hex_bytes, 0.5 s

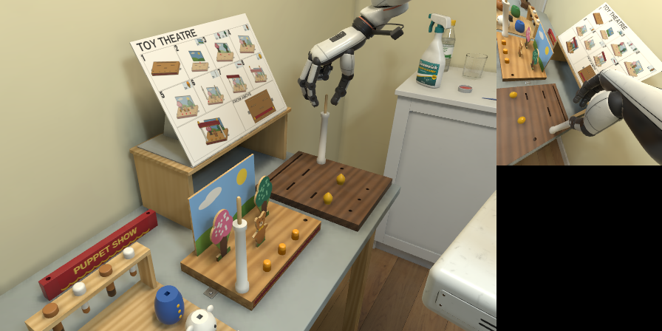R 206 391 1033, -7 100 4, -99 -6 -11, 36, tips 21 38 176, 34 96 178, 9 95 178, -14 57 94, -31 55 85. Base. Camera 610, -1 50 86, 100 2 0

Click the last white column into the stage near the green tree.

6DE71AA527FA7F881FBB6800800800800800800800800800800800800800800800800800800
